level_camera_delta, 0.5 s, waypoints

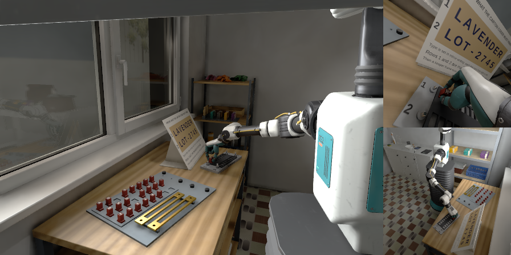R 115 499 1259, -8 100 5, -80 -10 59, 7, tips 15 29 125, 16 59 126, 6 44 69, -10 41 61, -22 39 56. Base. Camera 544, 0 25 97, 100 -2 0

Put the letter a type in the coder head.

R472466478500500500515t500491500i499514500m500500502r500500502l500500502 B500500500
